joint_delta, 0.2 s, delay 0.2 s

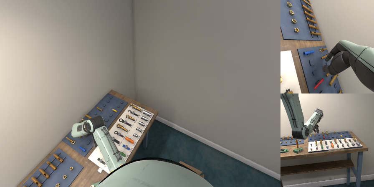R joints -50 6 101 26 -74 -66, 357 459 92, 28 13 -95, -34 94 3, 9, tips 19 37 149, 21 77 151, 8 52 90, -13 48 80. Torso joints 783. Base. Camera 105 21 910, 63 18 -76, 27 -96 0

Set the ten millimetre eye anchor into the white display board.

R480629299638429206501t500500500i500500500m500500500r500500499
